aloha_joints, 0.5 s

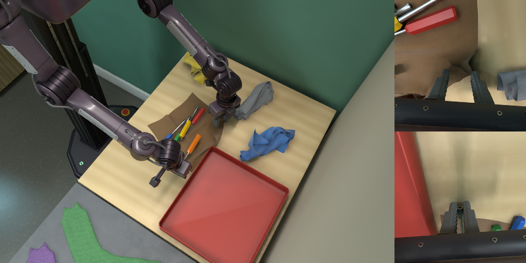R joints 17 -2 -1 54 -23 -69 -70, 512 -140 827, 1 16 -99, -100 -4 -2, 9. L joints 24 -5 -7 45 -8 -68 -7, 540 115 829, 0 -9 -100, 38 92 -8, 35. Torso joints 946. Base. Camera 799 -510 1957, -24 42 -88, 85 53 2
[0.427, -0.091, -0.115, 0.777, -0.135, -1.190, -0.121, 0.32, 0.302, -0.031, -0.025, 0.944, -0.394, -1.203, -1.213, 0.09, 0.946, 0.000, 0.000, 0.000]

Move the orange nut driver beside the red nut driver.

[0.369, -0.092, -0.055, 0.939, -0.204, -1.292, -0.141, 0.32, 0.302, -0.031, -0.023, 0.944, -0.395, -1.203, -1.214, 0.00, 0.946, 0.000, 0.000, 0.000]
